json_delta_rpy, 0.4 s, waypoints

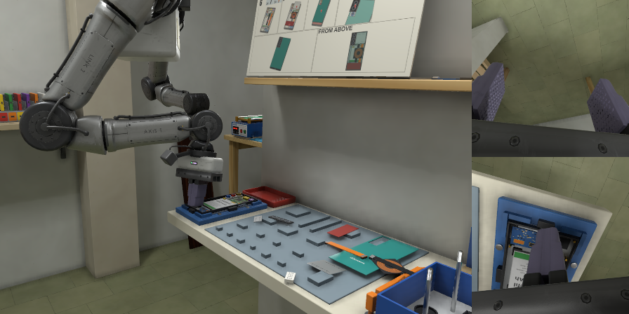R 130 -277 32, -13 -19 -97, -82 57 0, 0. L 140 233 47, 0 0 -100, 0 100 0, 94. Base. Camera 122 -1128 314, 11 97 -21, 99 -11 1

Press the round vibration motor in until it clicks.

{"right": {"position": {"x": 15.1, "y": -33.0, "z": 13.0}, "rotation": {"roll": 0.0, "pitch": -0.3, "yaw": 0.0}, "grip": 0.24}, "left": {"position": {"x": 0.4, "y": 1.7, "z": 1.8}, "rotation": {"roll": 0.1, "pitch": 0.0, "yaw": 0.0}}, "base": {"forward": 0.1, "left": 0.0, "turn_left": 0.0}}
